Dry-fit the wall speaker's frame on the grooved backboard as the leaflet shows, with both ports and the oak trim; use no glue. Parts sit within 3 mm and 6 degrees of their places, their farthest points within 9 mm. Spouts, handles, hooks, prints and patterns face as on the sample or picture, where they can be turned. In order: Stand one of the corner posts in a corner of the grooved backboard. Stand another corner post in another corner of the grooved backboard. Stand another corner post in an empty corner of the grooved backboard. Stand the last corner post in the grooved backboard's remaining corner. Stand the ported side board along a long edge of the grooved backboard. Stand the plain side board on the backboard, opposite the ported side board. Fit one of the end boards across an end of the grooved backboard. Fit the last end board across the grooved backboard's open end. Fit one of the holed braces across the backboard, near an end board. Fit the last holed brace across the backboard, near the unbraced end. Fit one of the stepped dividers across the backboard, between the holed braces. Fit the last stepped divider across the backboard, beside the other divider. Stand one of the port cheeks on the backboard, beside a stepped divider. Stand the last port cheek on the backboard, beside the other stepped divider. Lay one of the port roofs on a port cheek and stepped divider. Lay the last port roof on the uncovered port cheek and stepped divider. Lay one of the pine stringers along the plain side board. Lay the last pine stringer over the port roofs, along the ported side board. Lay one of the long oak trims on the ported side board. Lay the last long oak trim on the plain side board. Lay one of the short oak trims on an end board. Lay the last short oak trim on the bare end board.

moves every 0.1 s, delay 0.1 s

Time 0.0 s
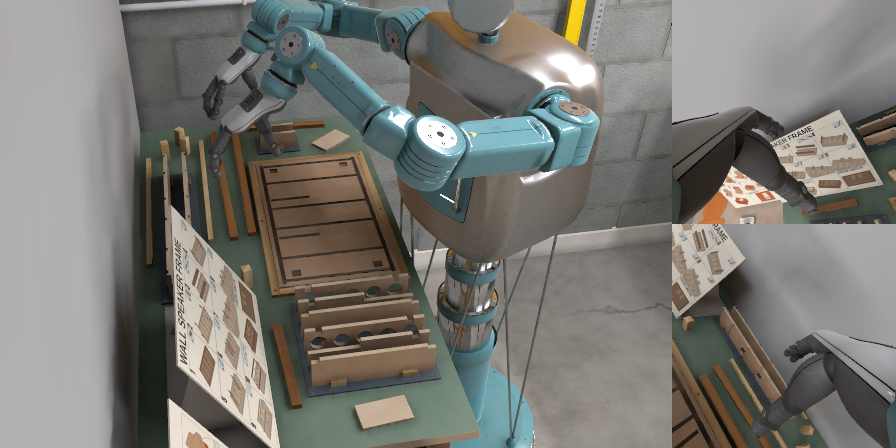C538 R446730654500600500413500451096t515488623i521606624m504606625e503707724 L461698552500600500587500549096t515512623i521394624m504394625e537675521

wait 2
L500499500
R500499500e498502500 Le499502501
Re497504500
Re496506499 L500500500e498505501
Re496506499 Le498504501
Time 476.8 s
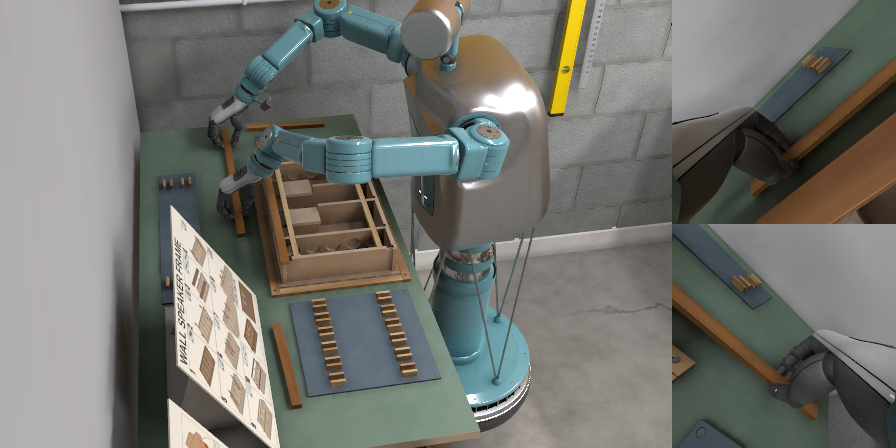C538 R429797724500600500402500482013t515533624i520561625m504561625e500730782 L443797645500600500598499517013t515467624i521439625m504439625e508725593

R500458499 L500458500t502475490i498516494m500509496e505475499
R500449500t502523492i500486495 L500449500e507473498
R500446500 L500447500t502476490e509473497
R500453500i499485494 L500454500i500516494e507477500
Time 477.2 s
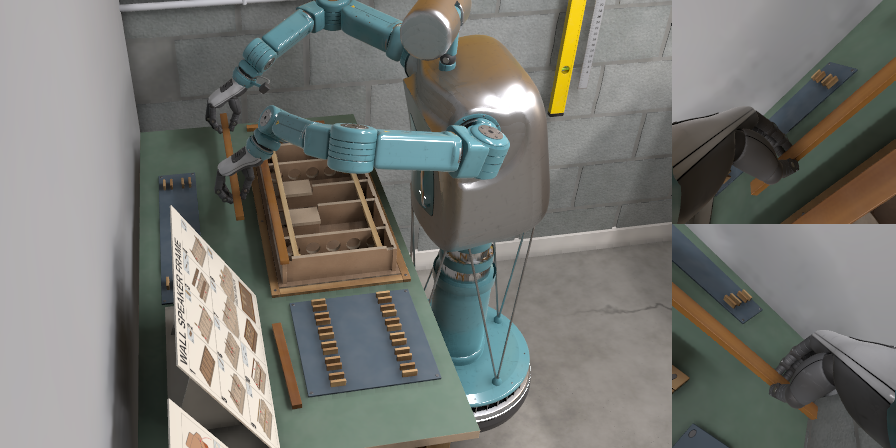C538 R429779724500600499402500482013t515532624i521560625m504561625e502722783 L443779646500600500598500517013t515467624i520439625m504439625e511713592

R500466499 L500465500
R500479500t502522492i499486495 L500479500
L500491500
R500498500
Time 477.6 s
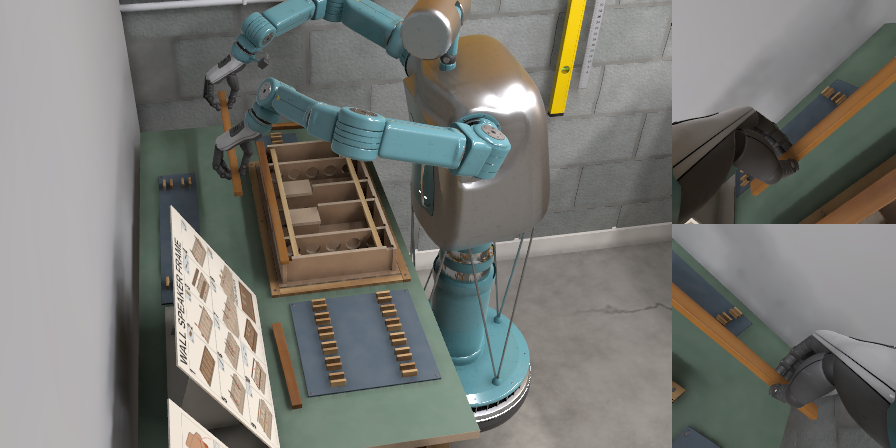C538 R429766724500600500402500482013t514532624i521561625m504561625e502719783 L443766646500600500598500518013t515467624i520439625m504439625e512709592

hold
hold
hold
B498502499
B494508495
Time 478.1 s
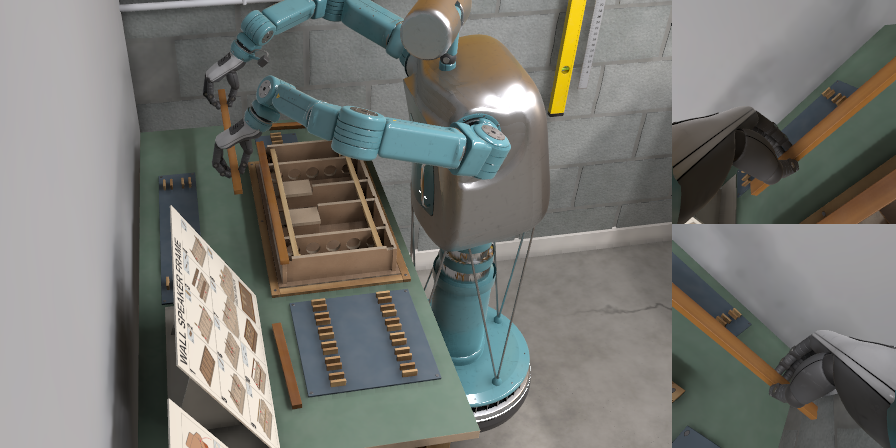C538 R429766724500600500402500483013t514532624i521561625m504561625e503719783 L443766646500600500598500517013t515467624i520439625m504439625e513709592

B489517490
B483527484
B478535479
B473542475
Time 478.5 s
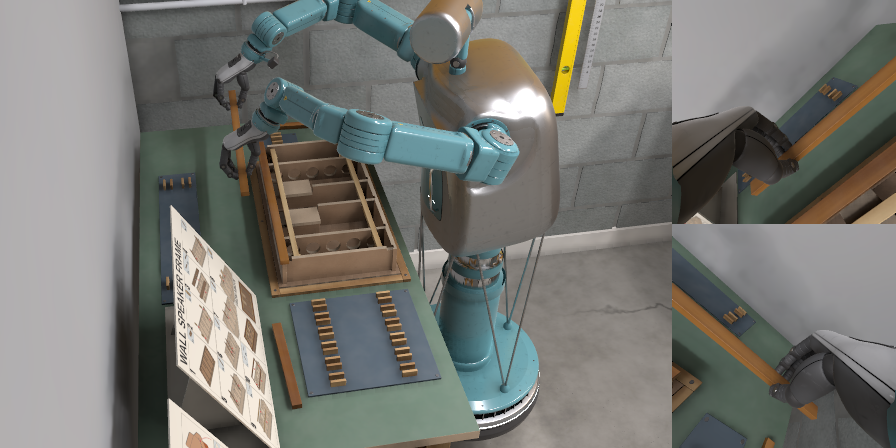C538 R440766722501600499401500487013t514532624i521561625m504561625e516719777 L451766643501600500599499513013t515467624i520439625m504439625e517709586

B470548472
B467552469
B466555467
B465556466
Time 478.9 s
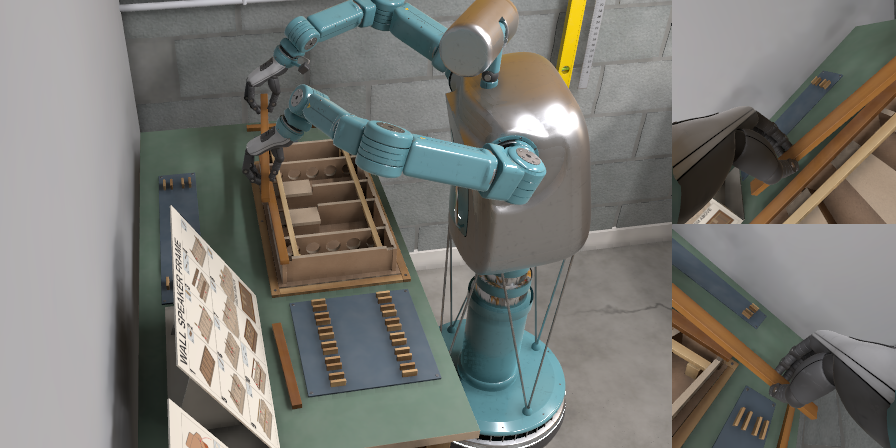C538 R459766717500600500400500495013t514532624i521561625m504561625e535719768 L463766637500600500600500505013t515467624i520439625m504439625e524709577

B466556466
B467554467
B468551469
B471546472
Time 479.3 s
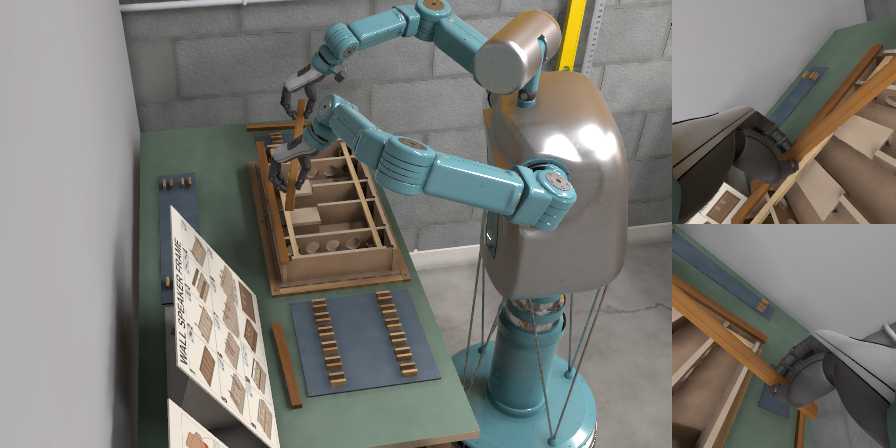C538 R485766708500600500400500506013t514532624i521561625m504561625e570719748 L480766628500600500600500494013t515467624i520439625m504439625e534709560

B475540476
B480532481
B484524485
B490516490
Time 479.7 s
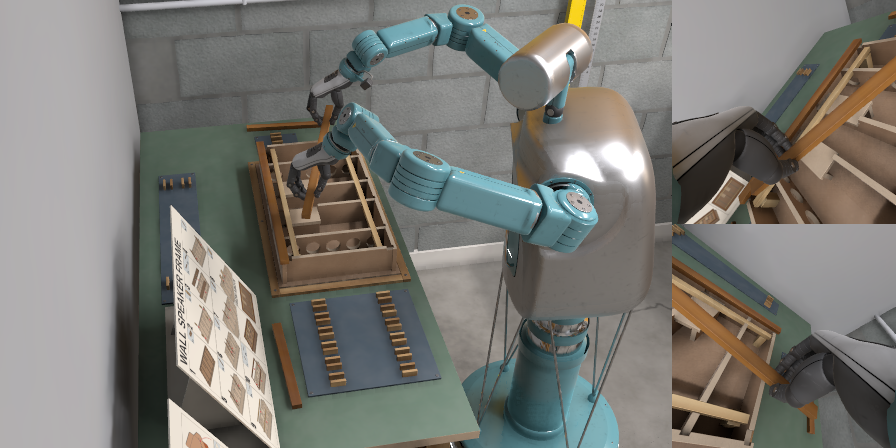C538 R498766701500600500401500512013t514532624i521561625m504561625e586719736 L489766622500600500599500488013t515467624i520439625m504439625e539709550

hold
hold
hold
hold
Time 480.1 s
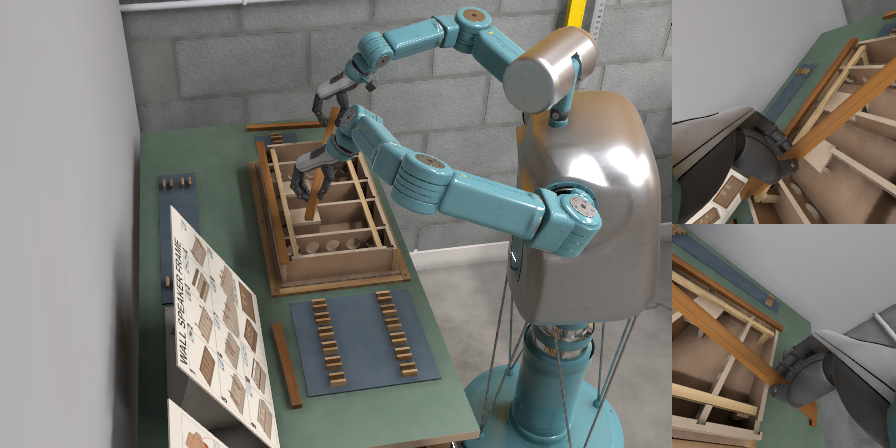C538 R499766701500600499401500513013t514532624i521561625m504561625e587719735 L489766622501600500599499487013t515467624i520439625m504439625e539709549

hold
hold
hold
hold
hold
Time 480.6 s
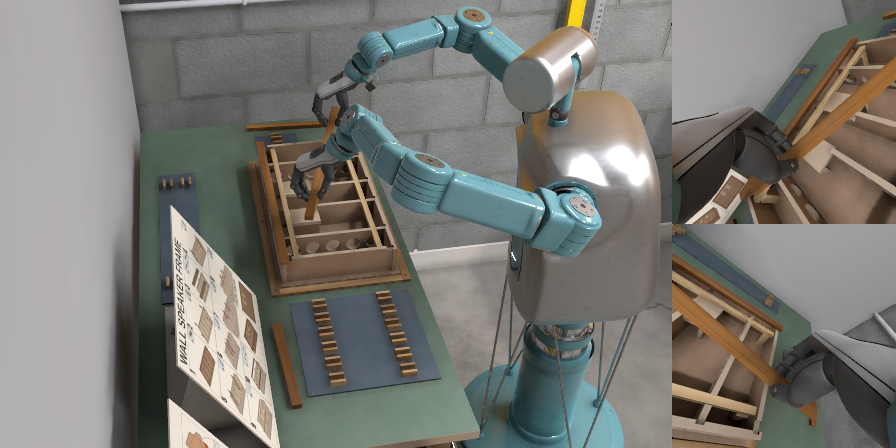C538 R500766701500600500401500513013t514532624i521561625m504561625e587719735 L490766622500600500599500487013t515467624i520439625m504439625e539709549

R503501498500498501500 L507500498500499501500
R507502497500497503500 L516501496500497503500
R513503494500494505500 L529501492499494504500
R518504492499492506500 L539502490499492505500
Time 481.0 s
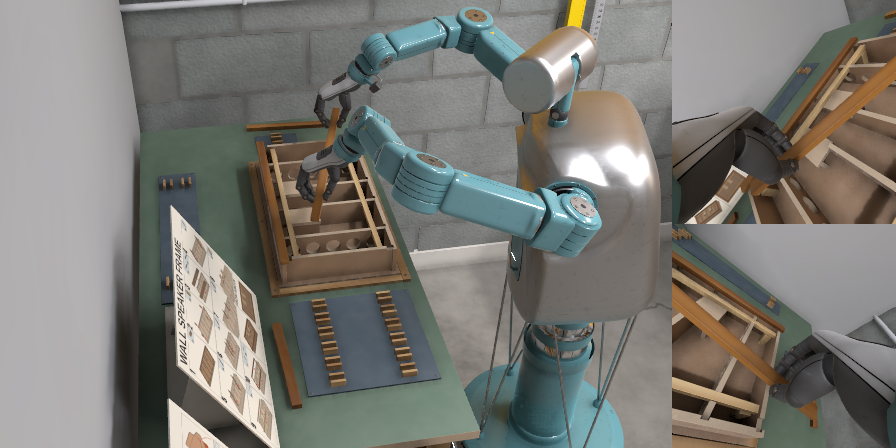C538 R501766700497600500401498510013t514532624i521561625m504561625e589720735 L494766620498600500599502490013t515467624i520439625m504439625e540708548

R520506490499491506500 L545503489499491507500e507484496
R521506489499491506500 L548504489499490507500e507484503
R522505488499490507500 L549504489499490507500t502477491e506486509
R522506488499490507500 L549505490499490507500e505489516
